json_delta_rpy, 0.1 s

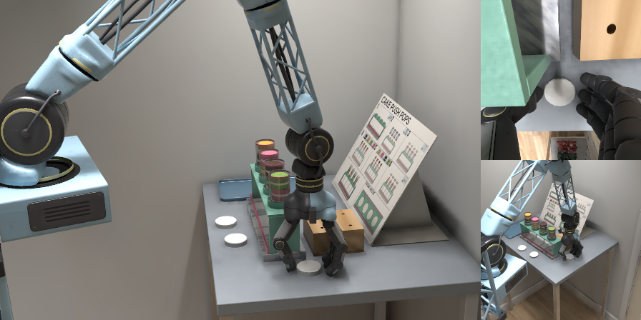R 602 -100 23, -1 0 -100, 94 -35 0, 59, tips 0 -42 176, 30 40 178, 0 40 178, -30 40 178. Base. Camera -34 -1367 761, 34 88 -33, 93 -37 -4

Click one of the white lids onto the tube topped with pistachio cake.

{"arm": {"grip": 0.25, "thumb": {"thumb_x": 0.0, "thumb_y": 2.4, "thumb_z": 0.0}, "index": {"index_x": 0.0, "index_y": 2.2, "index_z": 0.0}, "middle": {"middle_x": 0.0, "middle_y": 2.2, "middle_z": 0.0}, "ring": {"ring_x": 0.0, "ring_y": -2.6, "ring_z": -0.2}}}
